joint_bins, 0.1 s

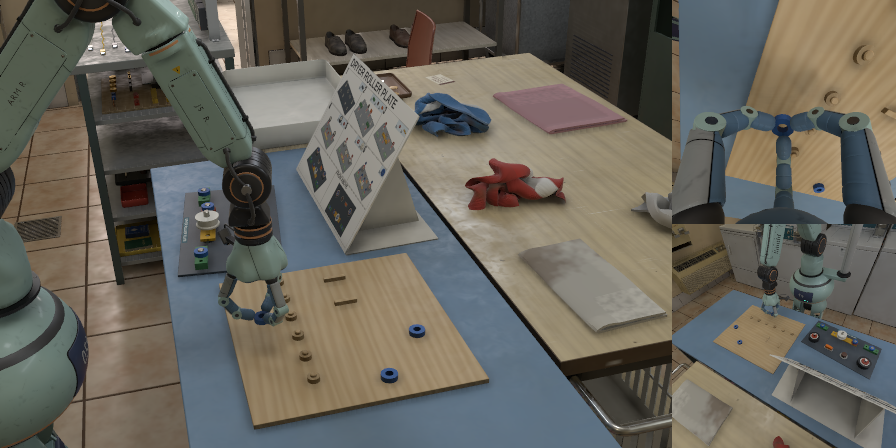R joints 9 29 124 2 23 -5, 399 -62 910, 1 0 -100, 99 -10 1, 20, tips 0 -19 132, 15 8 132, -16 9 132. Torso joints 321. Base. Camera 260 -1212 1685, 20 86 -47, 97 -25 -4

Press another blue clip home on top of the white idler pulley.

118 122 130 126 132 140 11 128 128 128 128 128 128 129 128 128 128 128 128 128
